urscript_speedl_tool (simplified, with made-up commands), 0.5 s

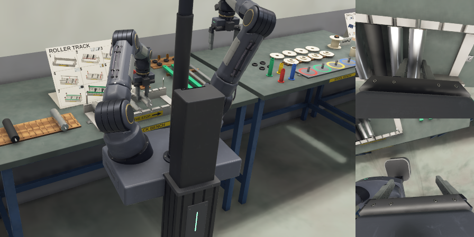R 230 579 1684, 0 100 0, 90 0 43, 110. L -121 904 1798, 0 100 0, 84 0 54, 35. Base. Camera 981, 3 49 87, 100 -6 0

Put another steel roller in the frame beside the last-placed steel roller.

right: speedl(in_tool([0.000, 0.000, 0.000, 0.00, 0.00, 0.00]), a=5)
right: rq_move(0)
left: speedl(in_tool([0.000, -0.001, 0.052, 0.00, 0.00, 0.00]), a=5)
left: rq_move(194)
set_base([0.000, 0.000, 0.000])
